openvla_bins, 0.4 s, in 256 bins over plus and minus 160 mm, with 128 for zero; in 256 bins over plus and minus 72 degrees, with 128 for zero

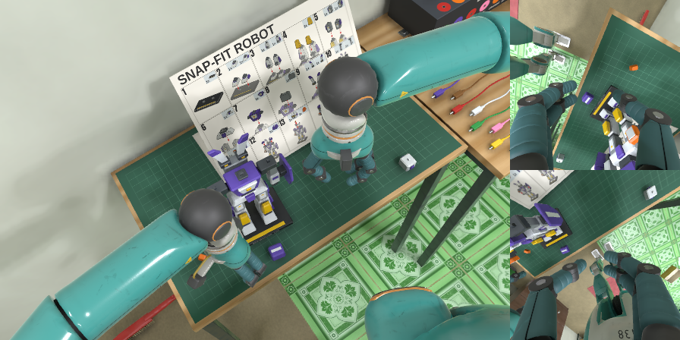R 141 8 732, 12 47 88, 99 -10 -8, 25, tips 0 -21 145, 12 21 147, -12 20 146. L -35 168 788, 13 46 88, -79 -49 37, 52, tips 0 35 146, 12 -34 147, -12 -34 147. Base. Camera 898, -12 -47 -88

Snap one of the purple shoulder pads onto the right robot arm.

131 124 129 128 128 128 50 128 128 128 128 128 128 128 128 128 161 114 163 119 100 72 104 128 128 128 128 128 128 128 128 128 128 128 128
